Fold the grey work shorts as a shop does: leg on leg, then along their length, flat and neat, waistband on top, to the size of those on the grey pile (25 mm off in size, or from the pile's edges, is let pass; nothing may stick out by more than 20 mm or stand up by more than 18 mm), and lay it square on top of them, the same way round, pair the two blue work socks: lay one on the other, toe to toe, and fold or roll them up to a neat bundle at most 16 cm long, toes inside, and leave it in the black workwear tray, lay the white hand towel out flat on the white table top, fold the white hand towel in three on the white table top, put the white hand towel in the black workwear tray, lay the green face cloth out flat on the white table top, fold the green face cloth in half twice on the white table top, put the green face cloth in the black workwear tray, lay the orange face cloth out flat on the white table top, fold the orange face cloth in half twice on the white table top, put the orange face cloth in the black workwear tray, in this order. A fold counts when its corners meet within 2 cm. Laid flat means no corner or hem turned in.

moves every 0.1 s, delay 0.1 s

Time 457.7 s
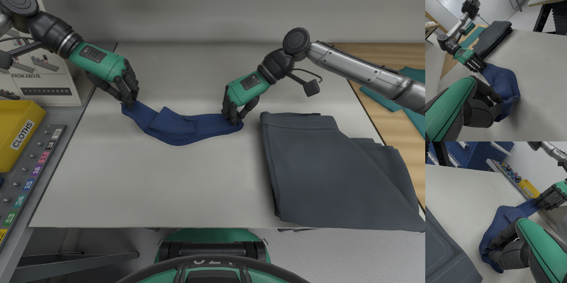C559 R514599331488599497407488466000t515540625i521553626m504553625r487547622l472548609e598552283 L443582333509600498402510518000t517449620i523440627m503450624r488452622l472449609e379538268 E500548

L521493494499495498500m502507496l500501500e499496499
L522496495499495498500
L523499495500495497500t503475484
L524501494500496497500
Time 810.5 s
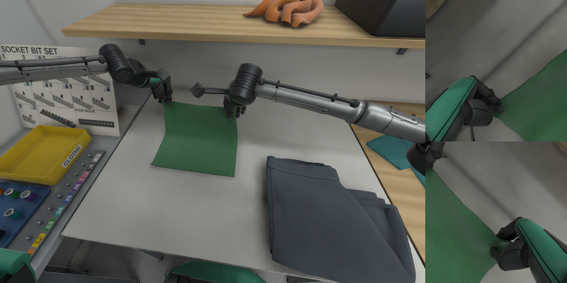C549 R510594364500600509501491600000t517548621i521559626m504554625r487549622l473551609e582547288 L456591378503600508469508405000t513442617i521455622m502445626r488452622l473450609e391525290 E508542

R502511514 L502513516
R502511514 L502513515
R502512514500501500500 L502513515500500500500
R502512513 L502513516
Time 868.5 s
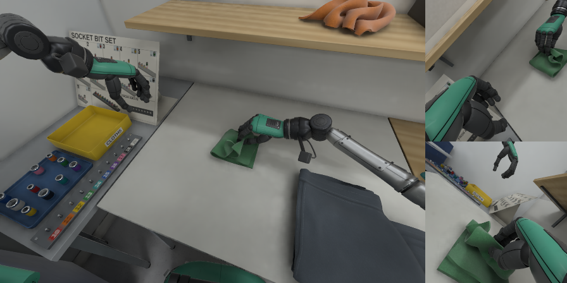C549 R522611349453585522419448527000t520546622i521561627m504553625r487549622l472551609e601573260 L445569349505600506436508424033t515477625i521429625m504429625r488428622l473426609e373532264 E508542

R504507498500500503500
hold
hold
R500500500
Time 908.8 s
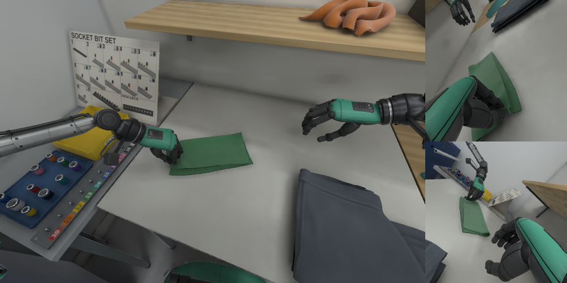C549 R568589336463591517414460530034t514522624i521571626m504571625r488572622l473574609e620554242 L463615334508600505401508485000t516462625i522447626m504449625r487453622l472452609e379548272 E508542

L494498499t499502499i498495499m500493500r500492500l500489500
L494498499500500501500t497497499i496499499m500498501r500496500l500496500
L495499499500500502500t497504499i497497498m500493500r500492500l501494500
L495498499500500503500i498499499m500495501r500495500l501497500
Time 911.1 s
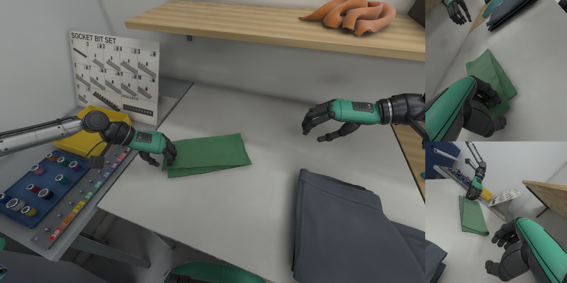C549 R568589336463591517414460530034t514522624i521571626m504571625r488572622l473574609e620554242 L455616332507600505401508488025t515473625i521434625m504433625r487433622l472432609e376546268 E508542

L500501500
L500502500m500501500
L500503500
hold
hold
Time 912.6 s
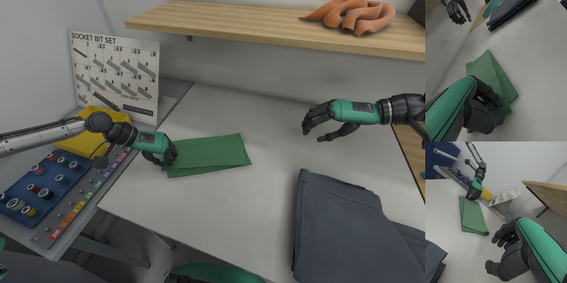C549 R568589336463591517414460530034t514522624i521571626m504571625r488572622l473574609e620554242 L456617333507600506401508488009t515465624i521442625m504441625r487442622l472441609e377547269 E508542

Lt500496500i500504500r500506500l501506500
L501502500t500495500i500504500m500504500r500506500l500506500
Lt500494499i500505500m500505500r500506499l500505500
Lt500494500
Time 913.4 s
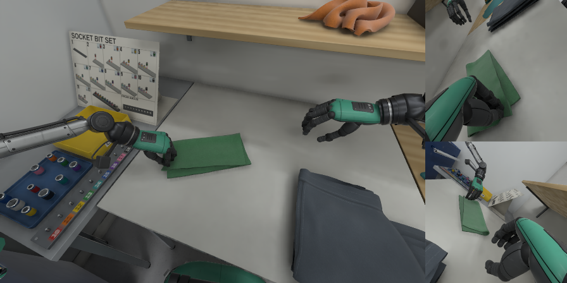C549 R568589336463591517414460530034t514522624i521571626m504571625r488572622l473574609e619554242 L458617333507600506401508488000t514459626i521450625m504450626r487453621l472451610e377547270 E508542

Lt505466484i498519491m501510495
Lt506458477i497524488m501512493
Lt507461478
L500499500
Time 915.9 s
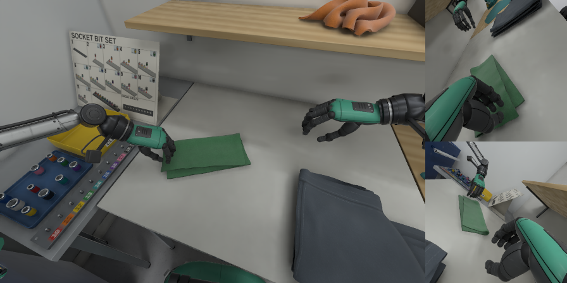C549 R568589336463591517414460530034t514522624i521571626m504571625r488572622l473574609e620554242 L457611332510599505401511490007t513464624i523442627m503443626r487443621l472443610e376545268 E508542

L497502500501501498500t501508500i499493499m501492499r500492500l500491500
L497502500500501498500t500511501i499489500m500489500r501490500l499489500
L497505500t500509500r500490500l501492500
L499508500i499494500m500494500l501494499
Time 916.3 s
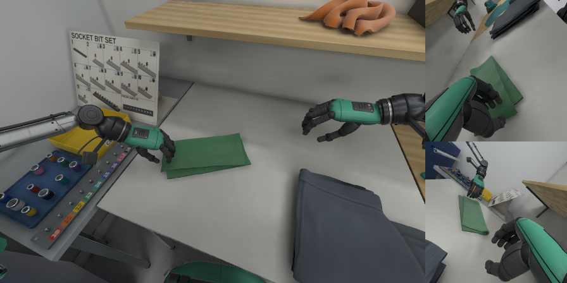C549 R568589336463591517414460530034t514522624i521571626m504571625r488572622l473574609e620554242 L455612333513599506401514492026t514474624i522433626m504433625r488434621l472431610e376545267 E508542

L500509500t501501500
L500509500t501500500l500498500
hold
L499502500
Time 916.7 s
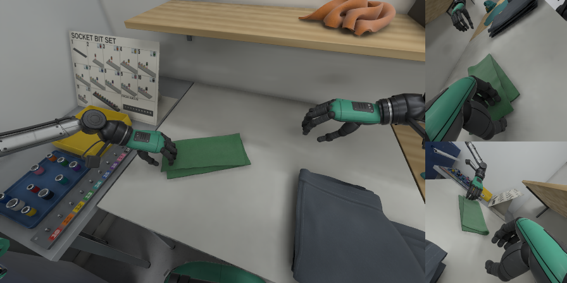C549 R568589336463591517414460530034t514522624i521571626m504571625r488572622l473574609e620554242 L455616333513599505401514492032t515477624i521429626m504429625r487429621l473427609e376546268 E508542

L499500500
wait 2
L500501500
L500502500
L501503500
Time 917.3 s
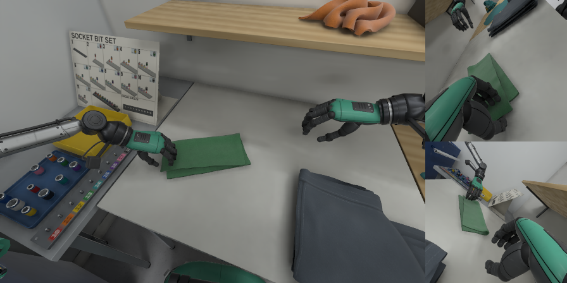C549 R568589336463591517414460530034t514522624i521571626m504571625r488572622l473574609e620554242 L455617333513599505401514492032t515477624i521429626m504429625r487429621l473427609e376547268 E508542

L501503500
L500503500
L500503500i500500499
hold
Lm500501500
Lt500501501
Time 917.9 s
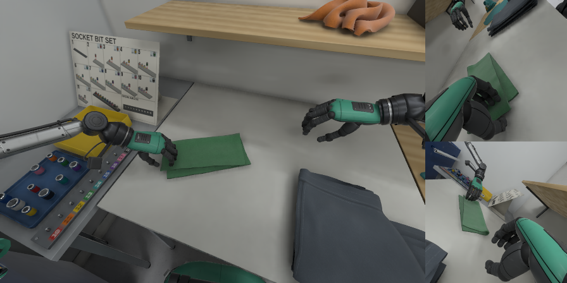C549 R568589336463591517414460530034t514522624i521571626m504571625r488572622l473574609e620554242 L455617333513599506401514492032t515476624i521429625m504430625r487429621l473427609e377547268 E508542

Li499501500m501501500
L500500500
L500499500
L500498500t499500500m500501500r500501500l500501500
L497498499t500499500i501501501
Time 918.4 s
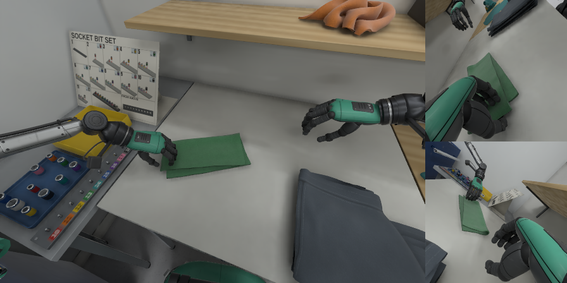C549 R568589336463591517414460530034t514522624i521571626m504571625r488572622l473574609e620554242 L455617333513599505401514492032t515477625i520430625m505430625r487429621l473427609e377547268 E508542

L494499498
L495502499
L499505500
hold
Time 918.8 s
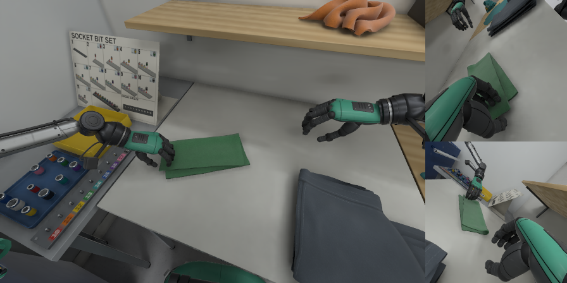C549 R568589336463591517414460530034t514522624i521571626m504571625r488572622l473574609e620554242 L453617333513599506401514492030t515476625i521430626m504431625r487430621l473428609e376546267 E508542

hold
Li499501499m499500500
hold
Lt500499499
hold
L500503499500500499500
hold
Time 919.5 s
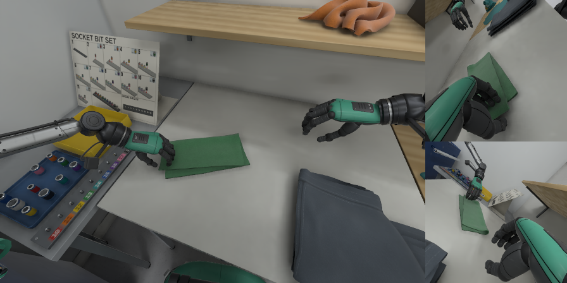C549 R568589336463591517414460530034t514522624i521571626m504571625r488572622l473574609e620554242 L453617333513599506401513492030t515476624i520431625m504431625r487430621l473428609e376546268 E508542

hold
Lt500499500i501502500m500502500r500502500l500503500
L501502500t500498500i500501500m501500500r500505500l500506500
L502502500t501490498i500505499m501503499
L503502500t502478494i500511497m501506498r500504500
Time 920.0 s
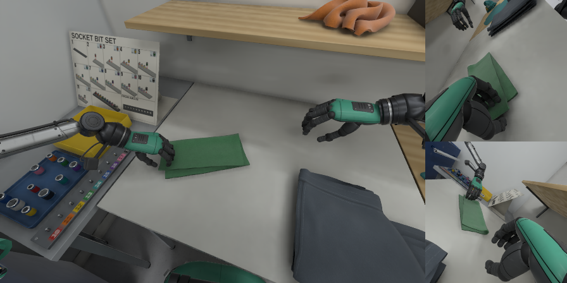C549 R568589336463591517414460530034t514522624i521571626m504571625r488572622l473574609e620554242 L453617333514599506401514492029t515475624i521432625m504432625r487432621l472430609e376546267 E508542

L503502500t502475492i500513497m500507498l500502500
L502501500t503472487i499517494m500509497r500502500l500502500
L501501499t503480490i499514495m500508498r500503500l500504500
L502502500t503481490i499514495m500507498r500504500l500504500
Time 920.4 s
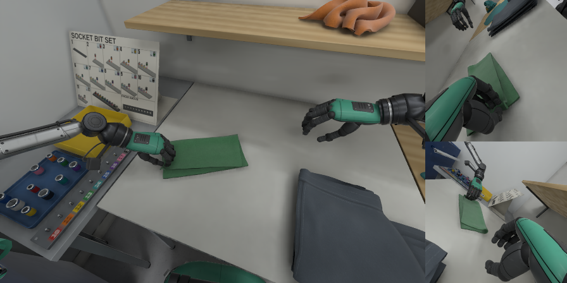C549 R568589336463591517414460530034t514522624i521571626m504571625r488572622l473574609e619554242 L455618333514599506401514492001t516456619i521440623m504439623r487436621l472434609e376547268 E508542

L502502500t503481491m500506499
L502502500t503480490i500516495m500507498r500503500l500503500
L502502500m500508498r500503500l500503500
L503502500t503479489i500518494r500503500l500503500
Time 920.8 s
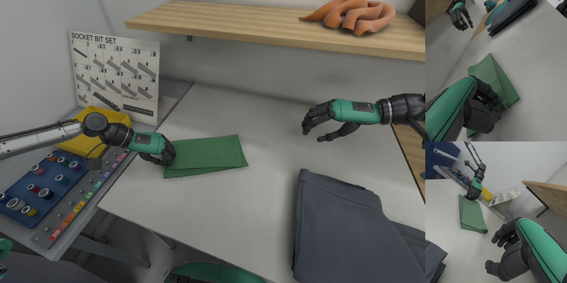C549 R568589336463591517414460530034t514522624i521571626m504571625r488572622l473574609e620554242 L455618333514599506401515492000t516455619i520440623m504441623r487440621l472438609e377547268 E508542

Lt503478488m501508497r500503500l500503500
Lt503477488i499518493m501508497
L501503500r500502500
Lt503476488i500519493m501509497l500501500
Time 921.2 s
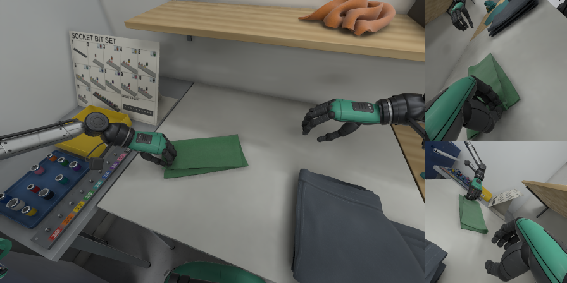C549 R568589336463591517414460530034t514522624i521571626m504571625r488572622l473574609e620554242 L456617333514599506401515492000t516455620i520441624m504442624r487444621l472442609e377547269 E508542

Lt504476487r500502500l500501500
Ll500502500
Lt503474486i498520492m500510496r500502500
L500503498
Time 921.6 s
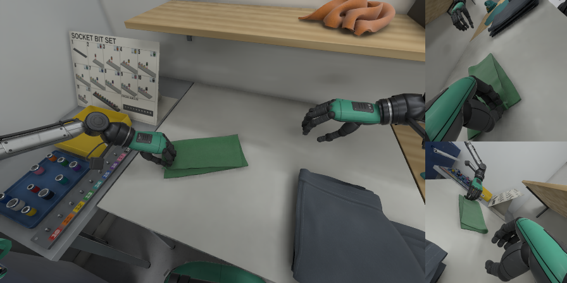C549 R568589336463591517414460530034t514522624i521571626m504571625r488572622l473574609e619554242 L456617333514599506401515492000t518455620i522441625m505443624r487446621l472444610e377548269 E508542

Li498521492
Li501522491m501510496r500501500l500501500
Lt504474485
Lt504473485m501510496r500501500l500502500
L500500500500500500500
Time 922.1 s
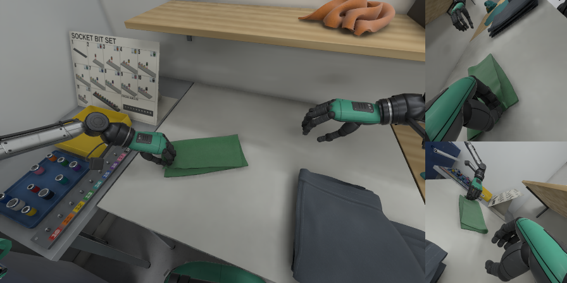C549 R568589336463591517414460530034t514522624i521571626m504571625r488572622l473574609e619554242 L456617333514599506401515492000t516455621i518441625m504444625r487447621l472445609e377547269 E508542

L500496499r500501500
L501491499i502523491
L502486499499500501500m501510495r500501500
L502483498
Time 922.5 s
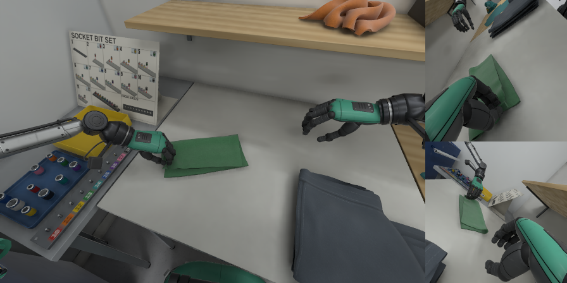C549 R568589336463591517414460530034t514522624i521571626m504571625r488572622l473574609e620554242 L456615332514599506401515492000t516454621i517440625m503444625r487448621l472447609e376547268 E508542

L502487498t504472484i504523490m502510495r500501500l501501500
hold
Li503524490
Lr500501500
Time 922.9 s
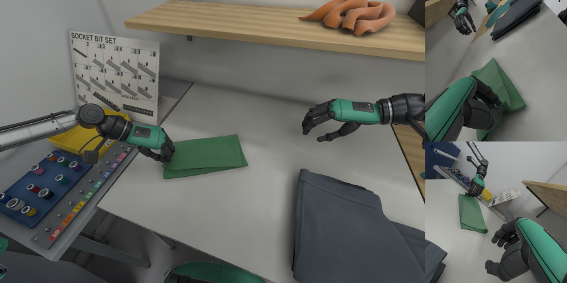C549 R568589336463591517414460530034t514522624i521571626m504571625r488572622l473574609e620554242 L457610332514599505401514492000t519454621i521441626m504448623r487449621l473447610e376545268 E508542

Lm500506497
hold
hold
hold
L501490501l500501500
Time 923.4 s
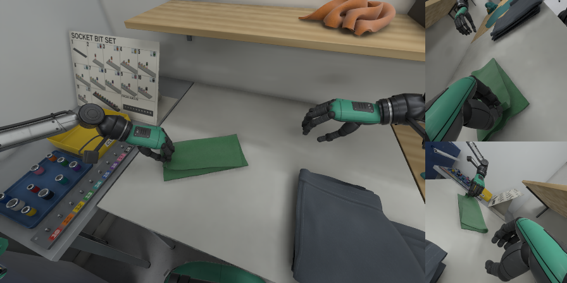C549 R568589336463591517414460530034t514522624i521571626m504571625r488572622l473574609e620554242 L457610332514599505401514492000t517454621i517441626m504450622r487450621l473448609e376545268 E508542

L503480501
L504476500
L504478499
L503487498
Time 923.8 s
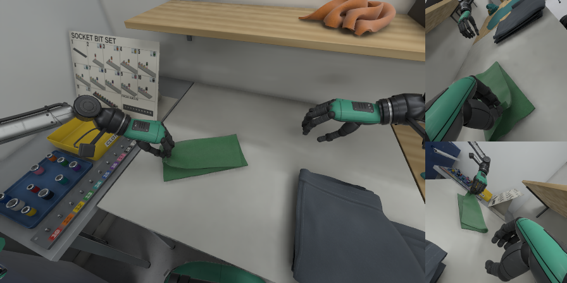C549 R568589336463591517414460530034t514522624i521571626m504571625r488572622l473574609e620554242 L458604332514599505401514492000t517454621i517441626m504450622r487450621l473449609e376544267 E508542

L501497496
L501501494
L501502493
L500507493
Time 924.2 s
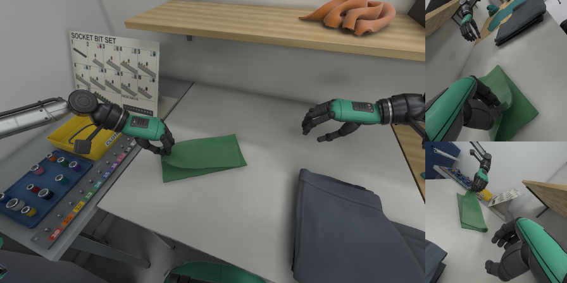C549 R568589336463591517414460530034t514522624i521571626m504571625r488572622l473574609e620554242 L459601331514599505401514492000t517454621i517441626m504450622r487450621l473449609e375543266 E508542

L499511493
L498513493
L498513493
L499513495
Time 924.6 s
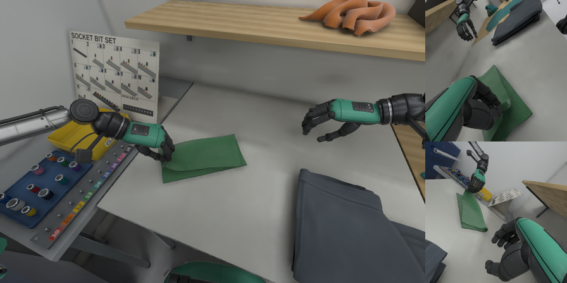C549 R568589336463591517414460530034t514522624i521571626m504571625r488572622l473574609e620554242 L459605328514599505401514492000t517454621i517441626m504450622r487450621l473449609e374543265 E508542

L499513496
L499512497
L499511497
L499507498
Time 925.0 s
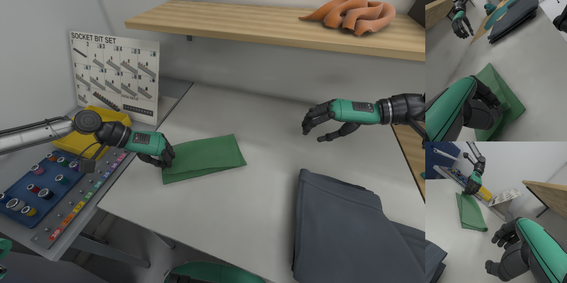C549 R568589336463591517414460530034t514522624i521571626m504571625r488572622l473574609e620554242 L458611326514599505401514492000t517454621i517441626m504450622r487450621l473449609e374543264 E508542

L500502499
hold
hold
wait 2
L501489503
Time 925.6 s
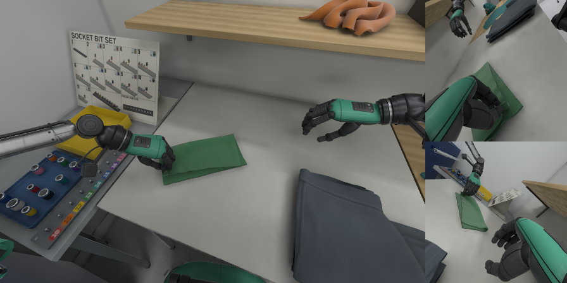C549 R568589336463591517414460530034t514522624i521571626m504571625r488572622l473574609e620554242 L458613325514599505401514492000t517454621i517441626m504450622r487450621l473449609e374544264 E508542

L502478507
L502474508
L503475507
L504476508
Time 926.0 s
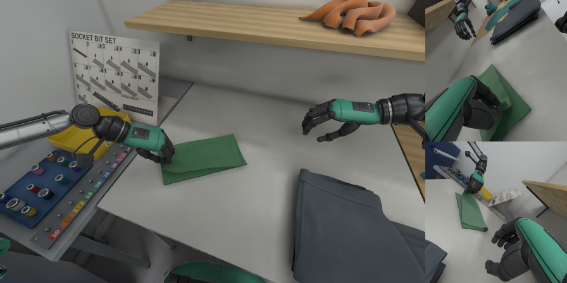C549 R568589336463591517414460530034t514522624i521571626m504571625r488572622l473574609e620554242 L459605328514599505401514492000t517454621i517441626m504450622r487450621l473449609e374543265 E508542

L505478507
L505478507
L505480506
L503493499
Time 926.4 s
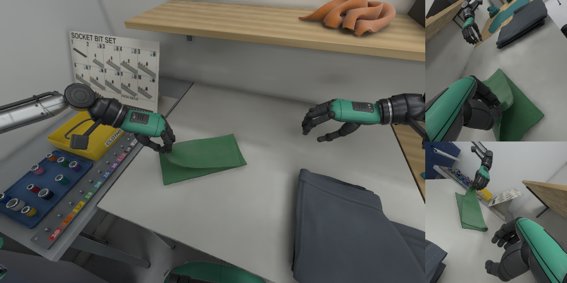C549 R568589336463591517414460530034t514522624i521571626m504571625r488572622l473574609e620554242 L461595331514599505401514492000t517454621i517441626m504450622r487450621l473449609e375542267 E508542

L501507491
L500512487
L499513486
L499515487
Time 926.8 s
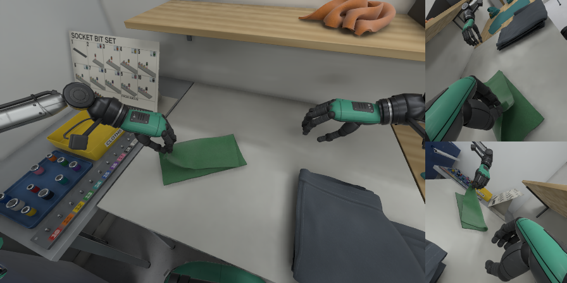C549 R568589336463591517414460530034t514522624i521571626m504571625r488572622l473574609e620554242 L462596328514599505401514492000t517454621i517441626m504450622r487450621l473449609e375542266 E508542

L498516489
L498516490
L498517490
L499517491
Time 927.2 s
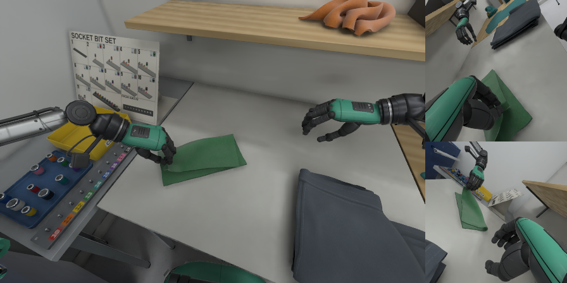C549 R568589336463591517414460530034t514522624i521571626m504571625r488572622l473574609e620554242 L461603323514599505401514492000t517454621i517441626m504450622r487450621l473449609e374541263 E508542

L500516493
L500516495
L499515495
L500509497
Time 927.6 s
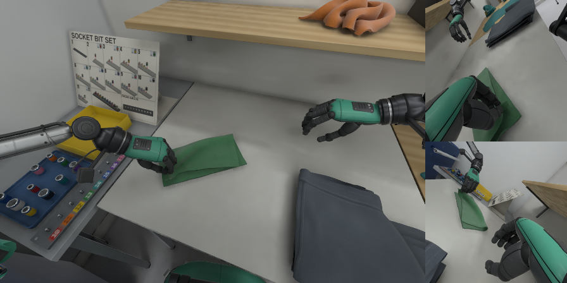C549 R568589336463591517414460530034t514522624i521571626m504571625r488572622l473574609e620554242 L461610320514599505401514492000t517454621i517441626m504450622r487450621l473449609e373542262 E508542

hold
hold
hold
hold
R498498497498505500500 L505488505500494500500
